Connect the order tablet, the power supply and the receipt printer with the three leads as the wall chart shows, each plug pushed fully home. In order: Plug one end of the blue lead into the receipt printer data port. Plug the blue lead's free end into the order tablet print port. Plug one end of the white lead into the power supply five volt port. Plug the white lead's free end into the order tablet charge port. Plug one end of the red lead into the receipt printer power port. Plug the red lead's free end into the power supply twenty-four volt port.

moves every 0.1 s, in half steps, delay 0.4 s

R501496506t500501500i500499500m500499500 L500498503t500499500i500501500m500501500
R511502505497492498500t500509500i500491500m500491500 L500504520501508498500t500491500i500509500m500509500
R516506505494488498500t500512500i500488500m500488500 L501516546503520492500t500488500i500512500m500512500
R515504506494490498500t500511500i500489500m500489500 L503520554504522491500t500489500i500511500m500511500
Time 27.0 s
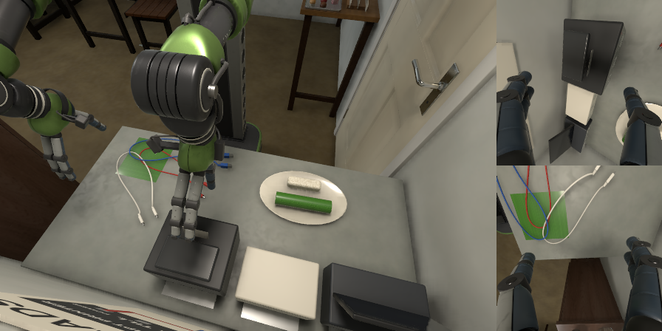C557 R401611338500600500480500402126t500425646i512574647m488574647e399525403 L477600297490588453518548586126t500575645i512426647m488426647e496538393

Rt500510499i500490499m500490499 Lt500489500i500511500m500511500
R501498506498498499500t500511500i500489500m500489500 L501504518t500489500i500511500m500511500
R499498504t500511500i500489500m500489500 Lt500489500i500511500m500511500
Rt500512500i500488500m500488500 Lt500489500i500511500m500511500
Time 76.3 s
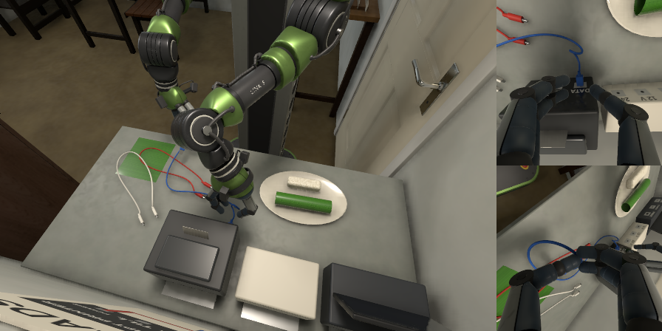C557 R458632369542574447555433450000t500493630i512505631m488506631e454557473 L490631307493599491591502458029t500524645i512478646m488478646e536560382

R488484496506552475500 L476480554533460539500
R488484496509552474500 L477482552535458538500
R488484496509552474500 L478482551536458536500
R488484493510550473500 L478484551537456534500
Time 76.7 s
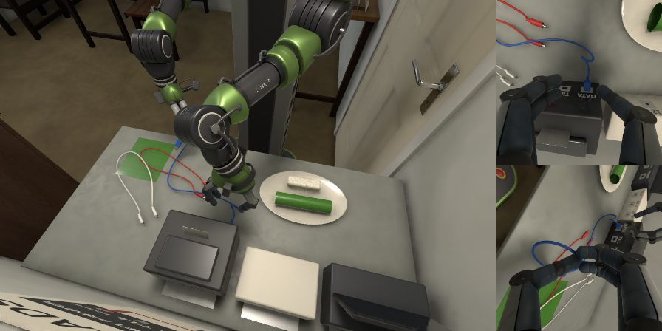C557 R456629368534570438527429434000t500493630i512505631m488506631e456556474 L487629313480598499594519471051t500535645i512467646m488466646e539560384

R488482493508550471500 L479484549540456534500
R491486496508542476500 L483486540533464526500
R496490499 L491490526520478517500
L496496512510490507500
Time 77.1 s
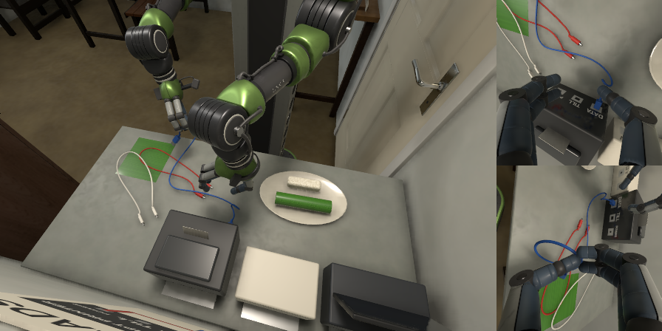C557 R454627367526569433498431428000t500493630i512505631m488506631e458556474 L483626321460591508591540496052t500535645i512466646m488466646e542561385

hold
hold
hold
R496494499504516491500 L494494518513486509500
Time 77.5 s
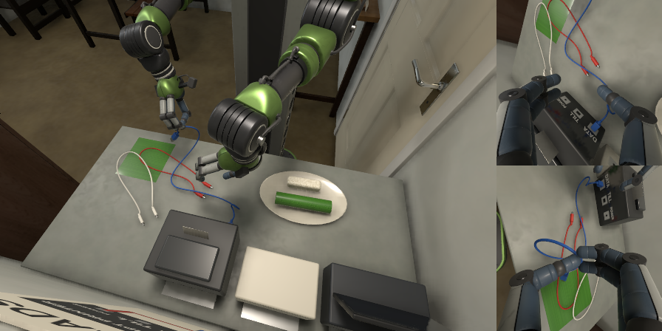C557 R452624366518569430471436429000t500493630i512505631m488506631e459556474 L479624328444581514582552524052t500535645i512466646m488466646e545561387

R492488497509534481500 L488490533527472517500
R489484495512546474500 L483488544539460521500
R488482493511548471500 L481486546543456522500
R485480494512548469500 L481486546546456521500
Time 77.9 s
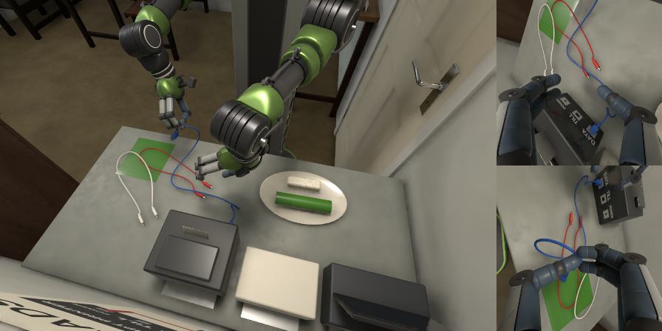C557 R452624366518569430470436429000t500493630i512505631m488505631e459556474 L479624329443581515581553526052t500535645i512466646m488466646e545561387

R483480493512546469500 L480486547548458523500
R483480493514546468500 L479484546549458521500
R484480491515546466500 L479486546550460519500
R484480491513546465500 L479486549551460518500
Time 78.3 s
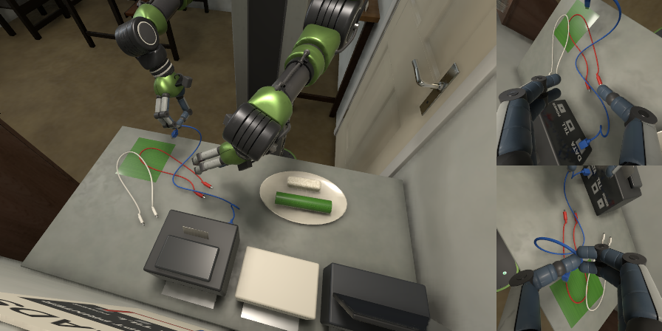C557 R450622365512571431447446435000t500493630i512505631m488505631e461556473 L476622335432571516567553551052t500535645i512466646m488466646e547562390

R483480493514544463500 L479486549551462518500
R483480493514542463500 L478484551554464517500
R481478491515542462500 L478484551554466517500
R481478491515540462500 L477484552557468517500
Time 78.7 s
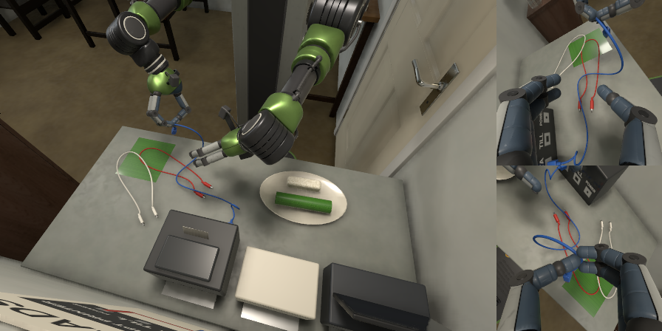C557 R446618363506576435419466452000t500493630i512505631m488505631e463557469 L471619343419556516542539582052t500535645i512466646m488466646e550562395

R480478490517540460500 L477484552557468517500
R478478489517538460500 L476484554555470516500
R478476489517536460500 L477484552553474516500
R477474491516536457500 L479486549545480513500
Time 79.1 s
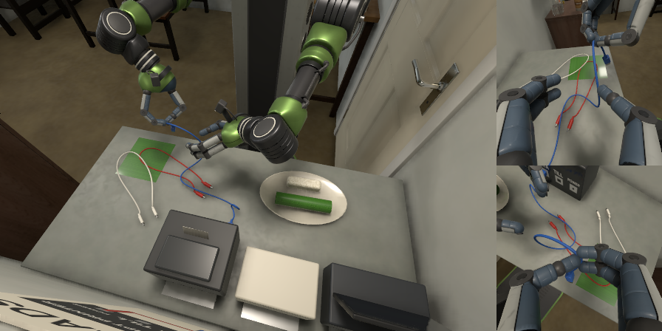C557 R443615362508580440404489473000t500493630i512505631m488505631e464558465 L467616352411543513520513597052t500535645i512466646m488466646e553562400

R475474490515534456500 L483488540536484512500
R473474490516532455500 L490492527524490508500
R472474487515530456500 L495496514
R474474488513524458500
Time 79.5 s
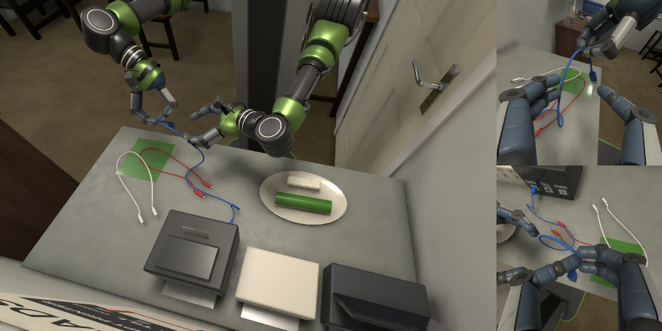C557 R440612360513583446401511492000t500493630i512505631m488505631e463559461 L463613359406533510505485599052t500535645i512466646m488466646e555562404

R477478491510520465500
R486484495506512478500
R494492498
hold
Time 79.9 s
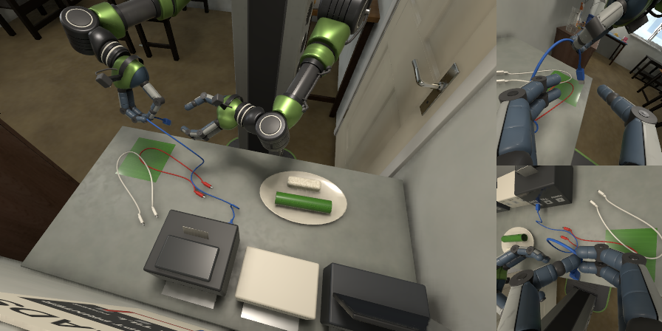C557 R436608358525583450408536513000t500493630i512505631m488505631e461561454 L461612364404527508499469595052t500535645i512466646m488466646e557562406

hold
hold
R506504482498494499500 L507506483502496501500
R512512459497488498500 L512514459506492502500
